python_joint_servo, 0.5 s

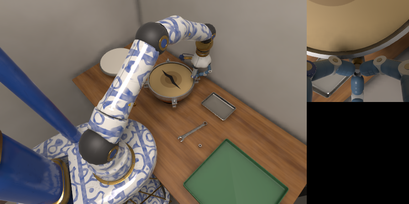R joints -38 56 -14 69 14 58 -9, 565 294 893, -1 0 -100, 85 53 -1, 8, tips 0 -13 133, 11 5 132, -10 5 132. Torso joints 568. Base. Camera 172 -254 1642, 14 54 -83, 93 -35 -7
arm.servo_j([-0.657, 0.971, -0.240, 1.196, 0.238, 1.012, -0.164])
arm.gripper.move(0.008)
arm.move_thumb(0.000, -0.013, 0.133)
arm.move_index(0.011, 0.005, 0.132)
arm.move_middle(-0.010, 0.005, 0.132)
torso.move(0.568)
base.move(0.000, 0.000, 0.000)

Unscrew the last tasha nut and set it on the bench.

arm.servo_j([-0.521, 0.954, 0.002, 1.192, 0.004, 1.004, -1.211])
arm.gripper.move(0.000)
arm.move_thumb(0.000, -0.007, 0.129)
arm.move_index(0.004, 0.002, 0.128)
arm.move_middle(-0.003, 0.002, 0.127)
